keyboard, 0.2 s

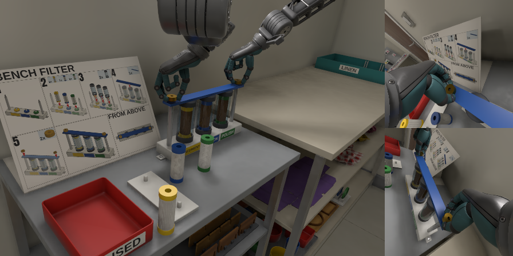R 187 288 1010, 1 100 1, -100 1 7, 21, tips 16 28 124, 24 64 125, 6 65 125, -10 43 56. L -33 288 791, 1 100 0, 99 -1 16, 21, tips 15 -29 124, 23 -66 125, 6 -65 125, -10 -43 56. Base. Camera 487, 4 44 90, 100 -9 0

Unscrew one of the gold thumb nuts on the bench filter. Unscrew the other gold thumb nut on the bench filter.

R> d1 q12 x15 thumb 0 -3 1 index 0 1 1 middle 0 2 0 L> d1 r1 q12 x15 thumb -1 6 2 index 0 -2 0 middle 0 -3 1
